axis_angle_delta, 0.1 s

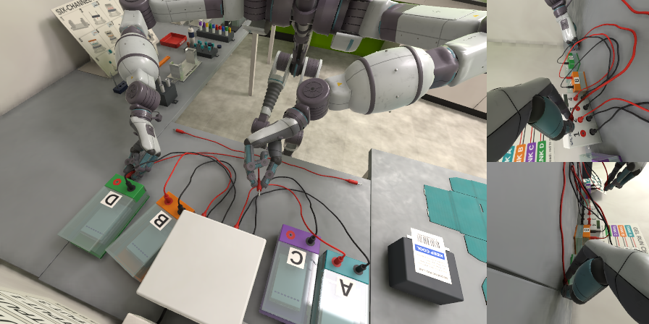R 874 -359 16, 77 -28 -57, 38 92 7, 5, tips 20 40 153, 24 77 154, 9 54 92. L 842 52 140, 79 20 -58, -31 95 -9, 0, tips 22 -45 153, 24 -71 155, 9 -56 79. Base. Camera 1173 101 632, -60 -17 -78, -33 94 4

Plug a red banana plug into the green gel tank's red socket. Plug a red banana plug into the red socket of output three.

right position: 0.1 -0.1 0.0; rotation: 0.05 0.99 0.11 0.2; thumb: 0.2 0.0 0.0; index: 0.0 0.0 0.0; middle: 0.0 0.0 0.0
left position: 0.0 0.0 0.0; thumb: 0.2 -1.3 -0.4; index: 0.2 1.4 -0.5
base: 0.0 0.0 0.0
